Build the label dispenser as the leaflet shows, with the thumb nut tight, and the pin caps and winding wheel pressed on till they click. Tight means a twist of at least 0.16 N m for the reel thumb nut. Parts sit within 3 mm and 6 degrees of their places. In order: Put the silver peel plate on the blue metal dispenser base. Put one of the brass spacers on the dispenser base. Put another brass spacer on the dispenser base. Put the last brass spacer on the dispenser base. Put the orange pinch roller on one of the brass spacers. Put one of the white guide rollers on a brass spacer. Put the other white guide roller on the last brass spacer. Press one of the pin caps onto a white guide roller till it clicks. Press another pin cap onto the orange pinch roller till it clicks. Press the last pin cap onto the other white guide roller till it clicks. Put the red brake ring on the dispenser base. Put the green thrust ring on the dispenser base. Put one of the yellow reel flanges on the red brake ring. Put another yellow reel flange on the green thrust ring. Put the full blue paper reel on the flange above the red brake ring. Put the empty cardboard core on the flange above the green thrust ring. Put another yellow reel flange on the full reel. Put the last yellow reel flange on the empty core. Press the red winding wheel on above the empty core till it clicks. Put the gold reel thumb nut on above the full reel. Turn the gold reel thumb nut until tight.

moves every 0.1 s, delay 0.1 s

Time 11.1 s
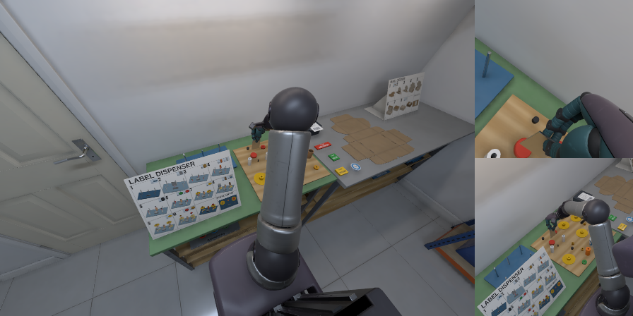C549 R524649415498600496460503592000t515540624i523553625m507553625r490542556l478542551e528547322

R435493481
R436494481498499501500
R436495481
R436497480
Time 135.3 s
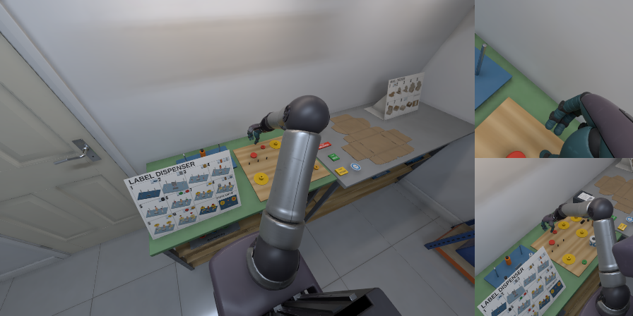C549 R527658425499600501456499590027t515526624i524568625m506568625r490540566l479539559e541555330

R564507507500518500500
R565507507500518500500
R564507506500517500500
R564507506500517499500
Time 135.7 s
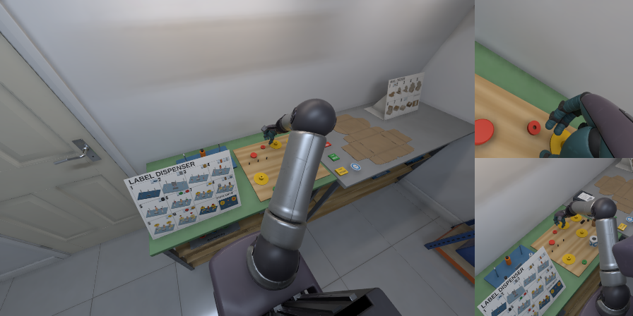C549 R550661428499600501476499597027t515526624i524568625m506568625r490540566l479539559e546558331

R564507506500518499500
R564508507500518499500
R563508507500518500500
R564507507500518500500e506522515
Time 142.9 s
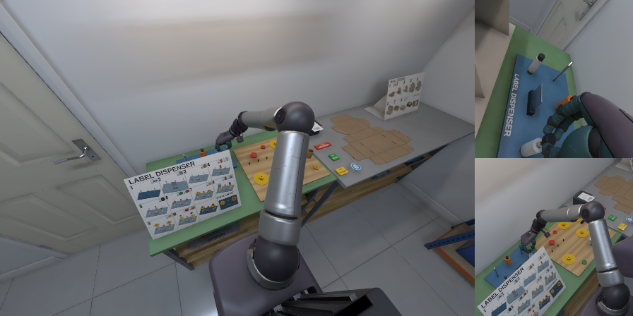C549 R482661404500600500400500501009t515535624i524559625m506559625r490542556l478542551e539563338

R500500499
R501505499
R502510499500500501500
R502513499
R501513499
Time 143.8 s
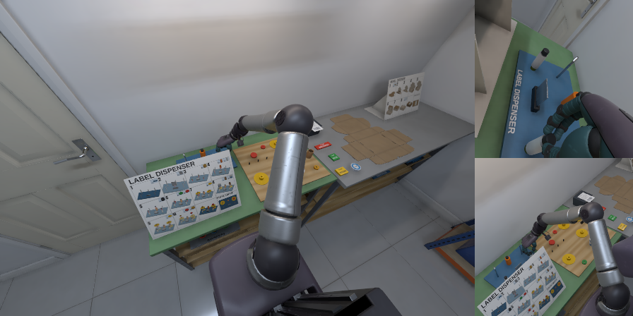C549 R482667404499600500400499501008t515535624i524559625m506559625r490542556l478542551e540567340

hold
hold
hold
R501500499
R501496499
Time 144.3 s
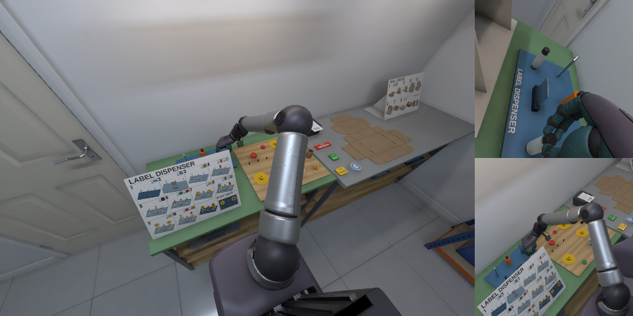C549 R482668404499600500400499501009t515534624i524558625m506559624r490542556l478542551e540567341

R501495499
hold
hold
hold
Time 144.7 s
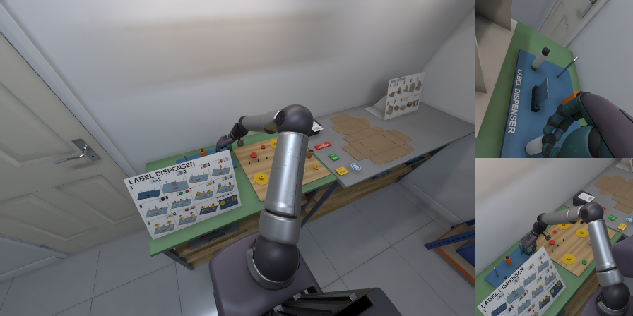C549 R482667404499600500400499501009t515535624i524558625m506559625r490542556l478542551e540567340

Rt501509497i499495498m500495498
Rt500499500i500499500m500499500
Rt500498500i500502500m500502500
Rt500497500i500503500m500503500
hold
Rt500499500
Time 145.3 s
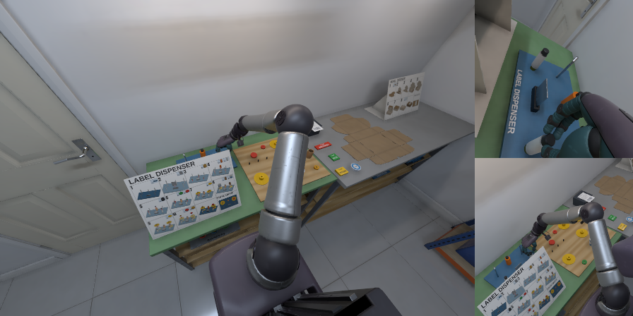C549 R482667404499600500400499501014t515532624i524561625m506562626r490542556l478542551e540566340

R500494499t500496500i500504500m500504500r500499502l500499501
R500484499i499505500r500498506l501498505
R500475499m500504500r500499506l500499503
R500473499l501498505
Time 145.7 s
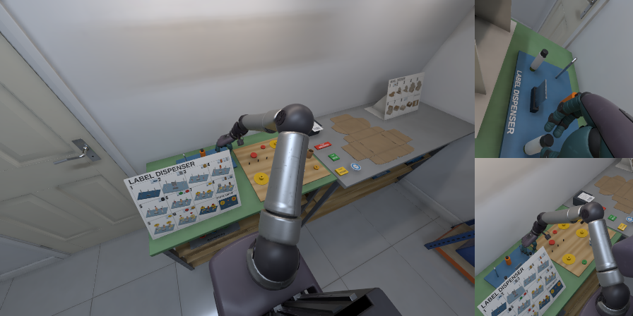C549 R482665404499600500400499501021t515529624i524565625m506565625r490541558l478541553e540565339

R500478499t500499501r500500502l500500503
Rr500500502l500500502
Rr500500502l500500502
Rr500500502
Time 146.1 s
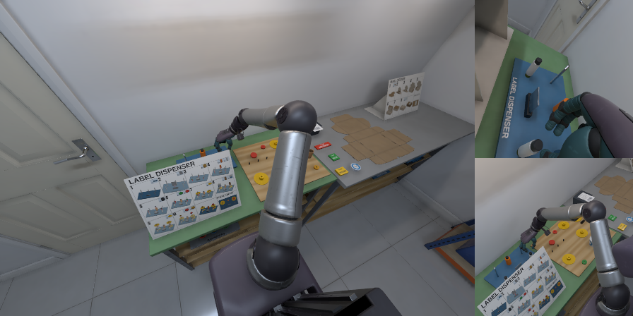C549 R482657404499600500400499501025t515527625i524567625m506567625r490540563l478540557e539562337

Rr500500502
hold
Rl501499501
hold
R501499499
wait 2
R501500499t500499500i500502501m500499499
Rt500491501i499512502m499492494
Rt500477501i497524502m499481478
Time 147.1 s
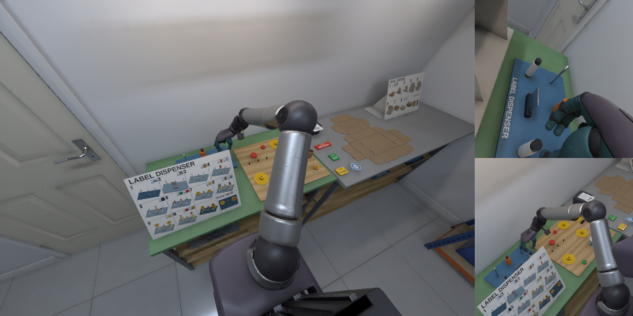C549 R482657404499600500400499501025t515527625i524567625m506567625r490540566l479539560e539562337

Rt500469499i494530499m500480463
Rt501471497i495525497m500488461
Rt500482497i497515497m500497475
Rt500491498i497507498m501499489
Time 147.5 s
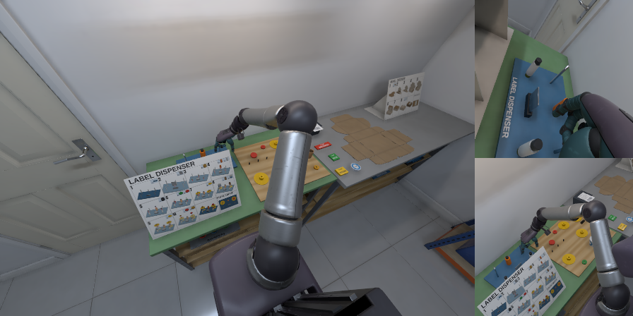C549 R482657404499600500400499501060t515497625i518599626m505545587r490540566l479539560e539562337

Rm501499495
hold
R501498499t500506501i499497501
R507494503499503500500t500516501i499488502
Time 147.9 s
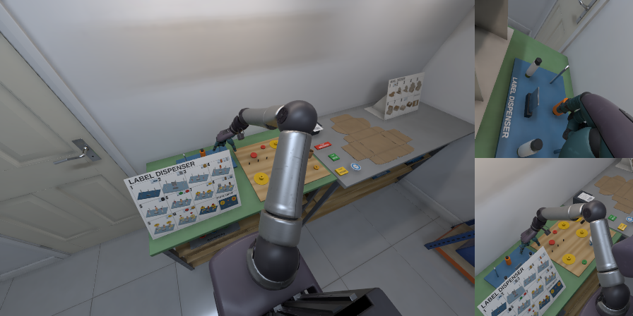C549 R482657404499600500400499501072t515488623i516606624m506544575r490540566l479539560e539562337

R515489508498507501500t500516498
R526490515497512502500t500513493i500488498
R535495520496517502500t501512486i500490492
R541502524495520502500t501510486i500488485
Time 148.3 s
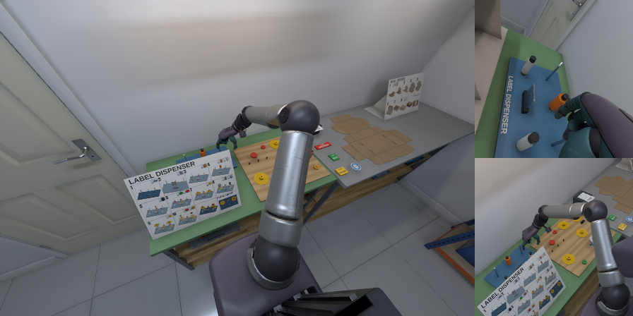C549 R487654406498600498400498508047t515506621i515592625m506544575r490540566l479539560e541561336

R543507526495521503500t500505491i501489485
R544510526495521503500i501495495
R544511526495521503500t500506497i500499503m500500498r500500499l500500499
R544512525495521502500t500502499i500501499m500500499r500500501l500501500
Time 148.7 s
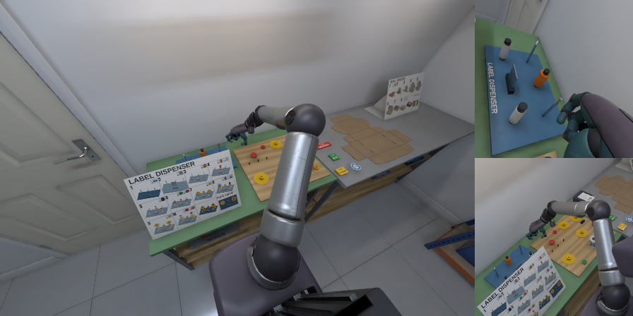C549 R501656415494600493405496532031t516515608i516578610m507544575r490540566l479539560e546565337

R544512525495521503500t500504500i500496496m500500499r500500499l500500499
R544513525495521503500t501500500i500501497m500500501r500500501l500500501
R543513525495521503500t501501499i500501500
R543514525495521502500t501506498i501497499m500500499r500500499l500500499
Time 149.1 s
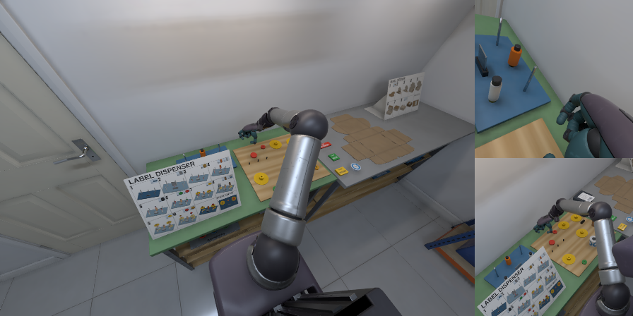C549 R516661425488599488417496555026t516519607i516576609m507544574r490540566l478539559e551571340

R543514525495521502500t500500499i500501500m500499500r501500500l501500500
R543514525495521502500t500503500i500497499m500500499r500500499l501500499
R542514524496521502500t500497501i500500499m500500501r500500501l500500501
R536513521497518502500
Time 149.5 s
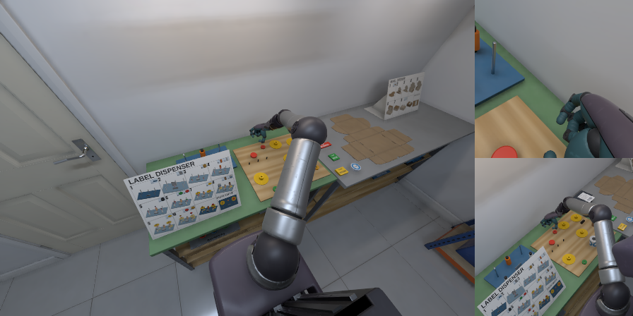C549 R531666434481597485434498575024t517521606i516577609m507543574r490540566l479539559e555579343

R529513516497514501500
R517509509498509501500
hold
R502500500
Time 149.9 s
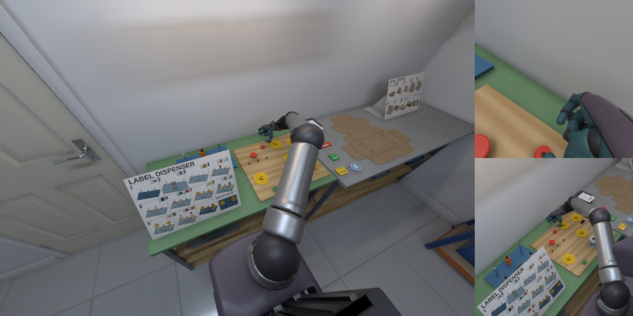C549 R542671440476596485449501586025t517519607i516576608m507544574r490540566l478539560e557587346

hold
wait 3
R498499499
hold
hold
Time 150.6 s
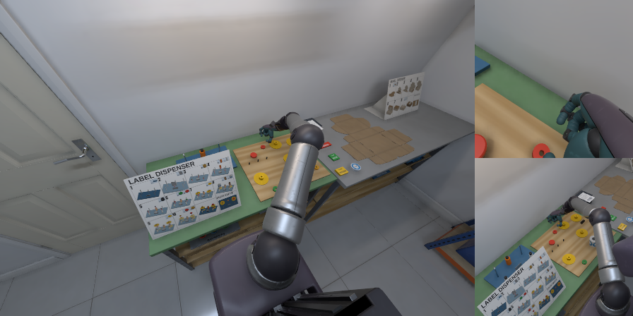C549 R542671441476596486450501587025t517519607i516576608m507544574r490540566l478539560e557587346

hold
R500512498
R500526498
R501539499e500524508
R501541499
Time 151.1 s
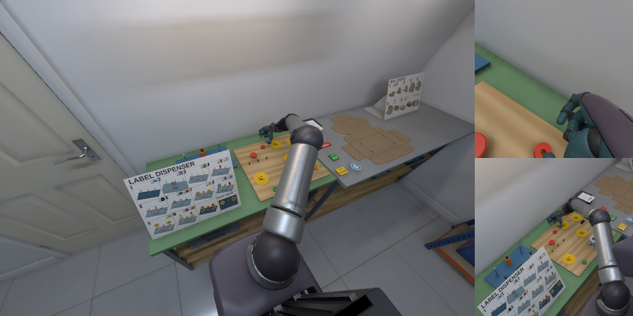C549 R542675441476596485450501587025t517519607i516576608m507544574r490540566l478539560e557589347

R500536499
R500527499
R500515499
hold
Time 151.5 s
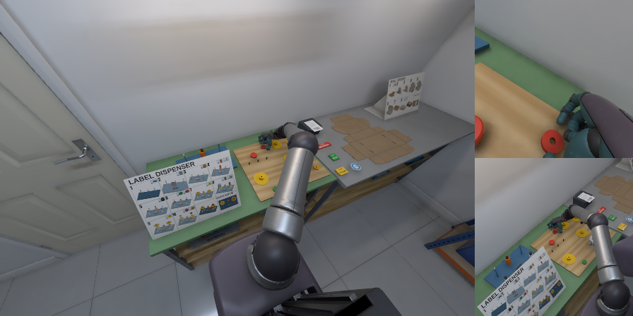C549 R543688441476596485450501587025t517519607i516576608m507544574r490540566l478539560e557597349

hold
Rt500505500i500495500
hold
hold
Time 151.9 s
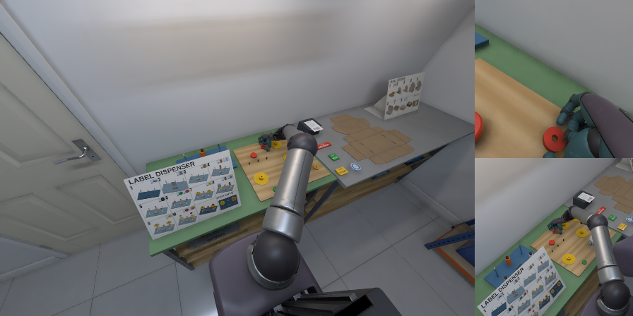C549 R543690441476596486450501587022t517521607i516573607m507544574r490540566l478539560e558599350

Ri500495500
hold
R499499499t500502500i500495500
Rt500499500i500499500
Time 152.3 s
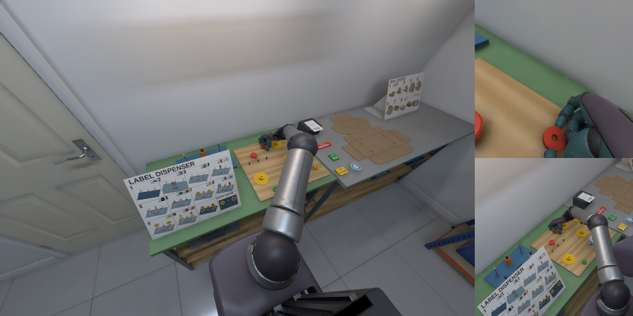C549 R543690441476596486450501587017t517524607i517568608m507544574r490540566l478539560e558599350

Rt500502499i500498499m500500498r500500498l501500498
R499498499i500498498m500500497r500500497
R499494498t501505499i501496499m500500497r500500497l501500497
R499487498m500500497r500500497l501500497
R495474497501499500500m500500497r500500497
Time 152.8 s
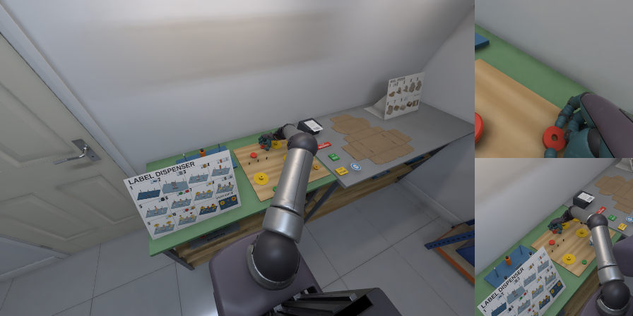C549 R542689441476596485450501587016t517524606i517567608m507544571r490540563l479539557e557598349

R488464495501498500500t500503499m500500497r500500497l500500498
R473458491500496500500t500502499i500497499m500500497l500501498
R458459486500494500500r500501499
R446465482500492500500
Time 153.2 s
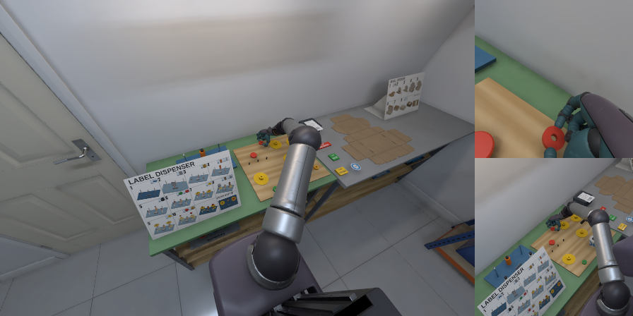C549 R537677439476596485448500585016t517525606i517568608m507544567r490540560l479540554e556589347

R441471479500491500500m500500501
R438477478500491500500
R437480478500491500500
R436482478500491500500
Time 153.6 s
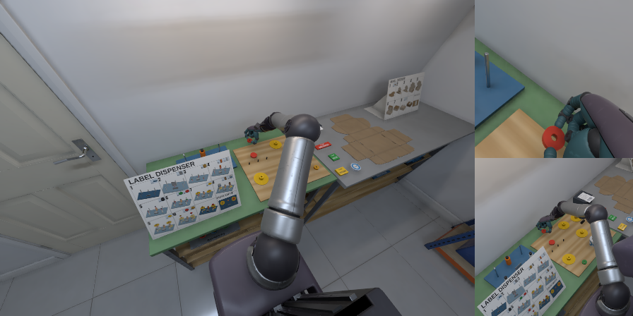C549 R516667432478596483439500579015t517525606i517568608m507544568r491541560l479540554e549576344

R435483478499490500500
R435484478499490500500
R436486478500490500500
R436487478500490500500
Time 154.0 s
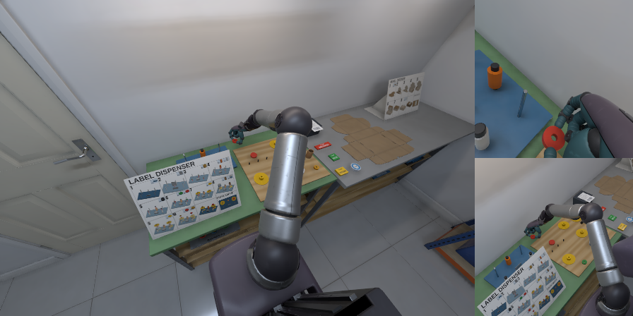C549 R494662424481596480430501572015t517525606i517568608m507544568r491541560l479540554e541569342

R435487477500490500500e469490497
R435488477500491501500e468492498
R435489478500491501500e468495498
R435490478500491500500e469498499
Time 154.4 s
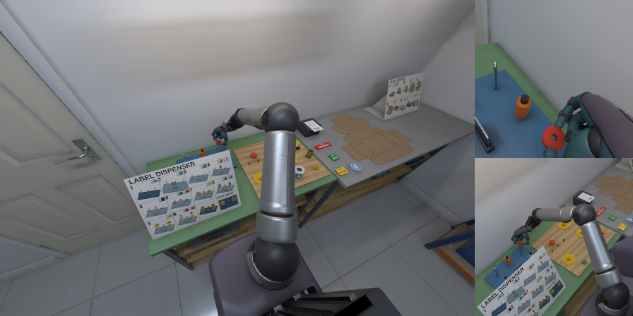C549 R471658417483596478422500563015t517525606i517568608m507544568r491541560l479540554e530565341

R435491478500490500500e468501500
R435492478500490500500
R435494477500490501500
R435498477500491501500
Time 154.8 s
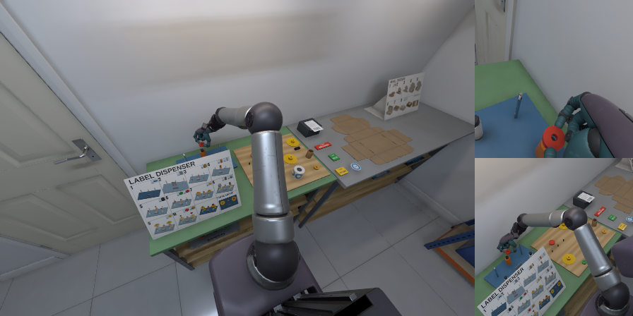C549 R448655409486596476415501553015t517525606i517568608m507544568r491541560l479540554e519565340

R439502478500491500500
R451509483501493500500
R465515487501495500500
R482512493
